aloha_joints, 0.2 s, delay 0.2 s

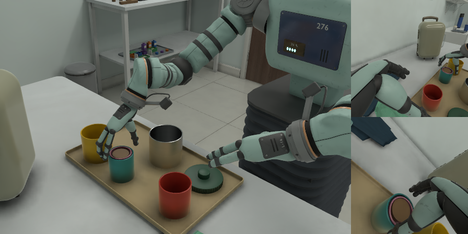R joints 48 26 -21 89 51 -100 62, 619 -176 93, -1 0 -100, 100 0 -1, 81, tips 13 -6 104, 18 87 105, 3 87 105. L joints 47 27 2 94 101 -104 57, 564 135 227, -24 -67 -70, -94 34 0, 81, tips 13 10 103, 18 -89 104, 3 -90 105. Torso joints 210. Base. Camera 974 423 573, -58 -65 -49, -75 66 3
[0.825, 0.467, 0.043, 1.632, 1.767, -1.823, 0.994, 1.00, 0.013, 0.010, 0.103, 0.018, -0.089, 0.104, 0.003, -0.090, 0.105, 0.845, 0.458, -0.359, 1.550, 0.882, -1.742, 1.090, 1.00, 0.013, -0.006, 0.104, 0.018, 0.087, 0.105, 0.003, 0.087, 0.105, 0.210, 0.000, 0.000, 0.000]

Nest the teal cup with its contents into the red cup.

[0.825, 0.467, 0.043, 1.633, 1.767, -1.823, 0.994, 1.00, 0.013, 0.010, 0.103, 0.018, -0.089, 0.104, 0.003, -0.090, 0.105, 0.829, 0.456, -0.372, 1.532, 0.854, -1.695, 1.073, 0.80, 0.013, 0.002, 0.105, 0.018, 0.078, 0.106, 0.003, 0.079, 0.105, 0.210, 0.000, 0.000, 0.000]
